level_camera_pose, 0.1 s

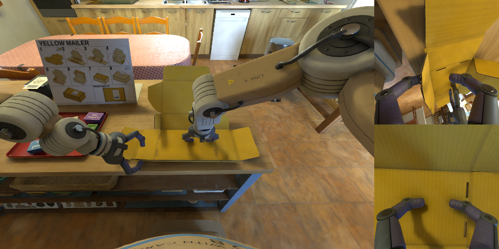R 51 481 340, 1 96 29, 100 -1 0, 45, tips 0 -30 130, 0 31 130. L -154 440 254, 45 84 31, 0 -34 94, 45, tips 0 31 130, 0 -31 131. Base. Head 0 48. Camera 483, 0 74 67, 100 0 0
R513620335501596529600499500045t500500500i500500500 L461610314545584531500466594045t500500500i500500500 B500500500 E500500

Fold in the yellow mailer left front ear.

R513623335500596529600500500049t500496503i500499504 L461609320545584530500466594045i500501500
